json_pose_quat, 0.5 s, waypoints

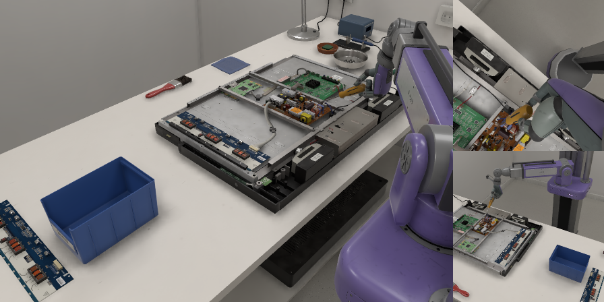R 468 -467 985, 81 0 -59, -59 0 -81, 3, tips 15 29 121, 16 61 122, 7 33 70, -8 29 64, -18 31 57. Camera -45 626 1596, 57 -56 -59, -71 -70 -2
{"arm": {"position": [0.468, -0.467, 0.985], "rotation": [0.320, -0.628, 0.632, -0.321], "gripper": 0.003, "thumb": [0.015, 0.029, 0.121], "index": [0.016, 0.061, 0.122], "middle": [0.007, 0.033, 0.070], "ring": [-0.008, 0.029, 0.064], "little": [-0.018, 0.031, 0.057]}}

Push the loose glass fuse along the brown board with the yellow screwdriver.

{"arm": {"position": [0.476, -0.467, 0.983], "rotation": [0.321, -0.628, 0.632, -0.321], "gripper": 0.000, "thumb": [0.020, 0.061, 0.106], "index": [0.022, 0.028, 0.108], "middle": [0.007, 0.033, 0.071], "little": [-0.017, 0.031, 0.057]}}
